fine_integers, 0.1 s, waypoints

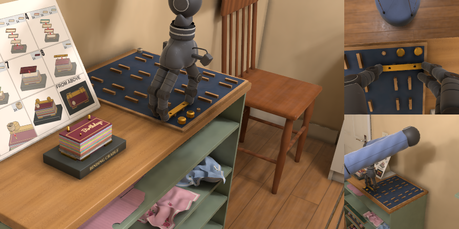R 579 -115 829, 0 1 -100, 32 95 1, 92, tips 0 -58 176, 15 59 178, -15 53 177. Camera 264 880 1346, 27 -84 -46, -94 -34 7
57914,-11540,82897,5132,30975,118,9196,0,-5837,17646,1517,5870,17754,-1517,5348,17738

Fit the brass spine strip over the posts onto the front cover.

57868,-11625,82743,5039,30997,61,7792,0,-4964,17645,1517,4771,17755,-1517,5107,17752
